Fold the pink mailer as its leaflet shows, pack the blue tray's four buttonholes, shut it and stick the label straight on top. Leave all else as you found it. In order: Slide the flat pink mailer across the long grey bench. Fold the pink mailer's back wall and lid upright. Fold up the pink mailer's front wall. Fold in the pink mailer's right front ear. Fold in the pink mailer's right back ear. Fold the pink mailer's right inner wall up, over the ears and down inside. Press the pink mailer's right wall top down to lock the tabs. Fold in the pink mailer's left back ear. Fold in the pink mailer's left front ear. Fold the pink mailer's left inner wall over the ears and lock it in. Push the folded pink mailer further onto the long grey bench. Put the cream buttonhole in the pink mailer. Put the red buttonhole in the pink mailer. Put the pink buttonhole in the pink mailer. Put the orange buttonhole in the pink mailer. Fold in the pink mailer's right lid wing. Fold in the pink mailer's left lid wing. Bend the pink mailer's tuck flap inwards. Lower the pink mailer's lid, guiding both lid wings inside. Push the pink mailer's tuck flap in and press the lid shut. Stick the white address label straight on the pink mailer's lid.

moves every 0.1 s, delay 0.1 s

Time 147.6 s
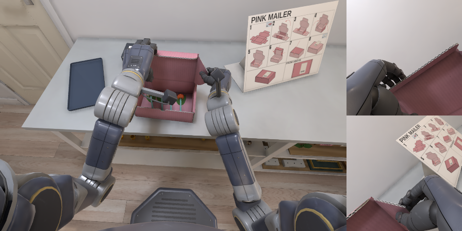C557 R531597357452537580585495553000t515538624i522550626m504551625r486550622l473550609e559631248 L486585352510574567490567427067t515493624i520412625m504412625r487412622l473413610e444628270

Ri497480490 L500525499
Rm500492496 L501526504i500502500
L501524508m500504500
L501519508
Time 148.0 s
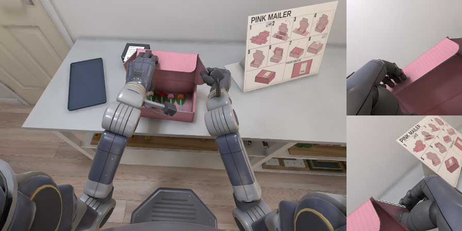C557 R531597357452537580585495553000t515538624i521550625m504551624r487550622l473549609e559631248 L486595352510573567490568427068t515494624i521412625m504408625r487412622l473413610e446631255

L500503501m501507500
L499484493
L499472492m501504501
L500469496m500502501e490492545
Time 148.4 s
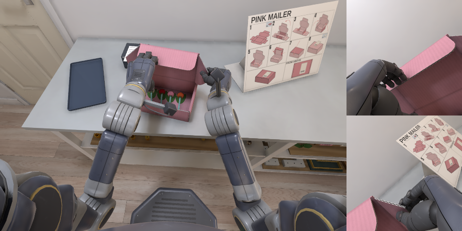C557 R531597357453537580585495553000t515538624i521550626m504551624r487550622l473549609e559631248 L486593351510574567490567427065t515494624i521413625m504414625r487412622l473413610e446631255

L501472502
L501477505
L501486503m500499500
Lm500498499
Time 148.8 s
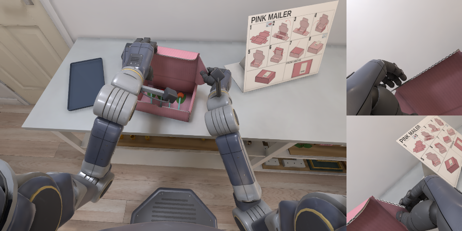C558 R531597357453537580585495553000t515538624i521550626m504551624r487550622l473549609e559631248 L487582352510574566490567427064t515494624i521413625m504415626r487412622l473412610e443627273

Lm500497499
Lm500498500
hold
hold
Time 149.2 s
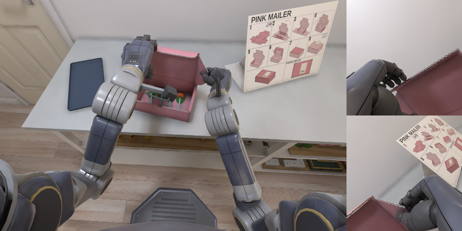C557 R531597357452537580585495553000t515538624i521550626m504551624r487550622l473549609e559631248 L487581352510574566490567426066t515494624i521413625m504413625r487412622l473412610e443626275

R505500503499498500500 L490495496
R510500506500495500500m501493497 L480491493499501501500
R512500508500494500500 L479492492497506501500
R512501508500495500500 L482495492496511501500
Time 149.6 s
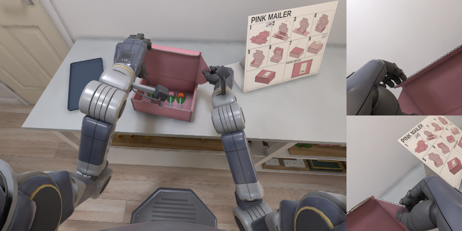C557 R533597359449537578582495557000t516539624i521551626m504550624r487549622l473549609e559631248 L481579351510575565488566426066t515494624i521413625m504413625r487412622l473412610e442626275

R512501509500495500500 L485498493495513502500
R512501508500495501500 L488499493494514502500
R512500508500495501500 L489499493494514502500
R512500508500495500500 L490499493495513502500
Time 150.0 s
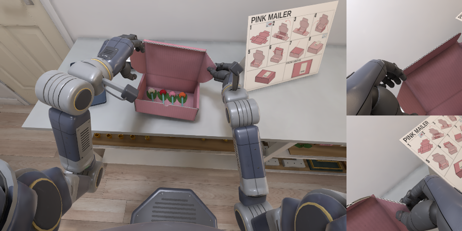C557 R538597363443537573577495563000t516539624i521551626m504550625r488548622l473549609e560631249 L475579348520580556471560425066t515494624i521413625m504413625r487412622l473412610e436624277

R512500508500495500500 L492499494496511501500
R511499507500495500500i498477489 L495499495496508501500
R508499504 L497499497498504501500
hold
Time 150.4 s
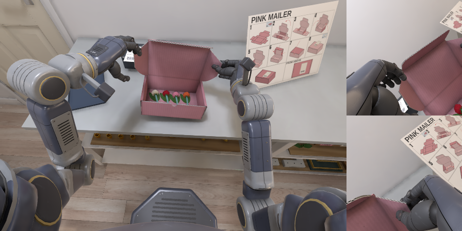C558 R543597366437537569572495569000t516540624i521552626m504550625r488548622l473549609e562631252 L472579345526584548459554427066t515494624i521413625m504413625r487412622l473412610e431622280

L500500499
hold
R500499498501500500500 L500500499500501500500
R498499496502499498500 L496502498499502500500
R495499493504500497500 L490504497497504501500
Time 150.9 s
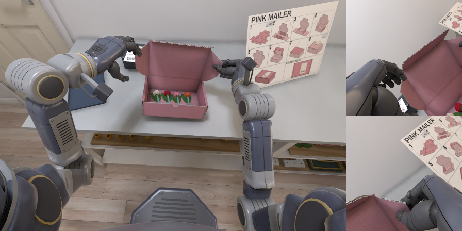C558 R543597366437537569572495569000t516540624i521552626m504550625r488548622l473549609e562631252 L472579345526584548458554427066t515494624i521413625m504413625r487412622l473412610e431622280

R494499492505500496500 L486506495496506503500
R493500492504500496500 L484507494496507503500
R494500492504500496500 L484507494496507502500
R494500492505499496500 L486506495496507502500
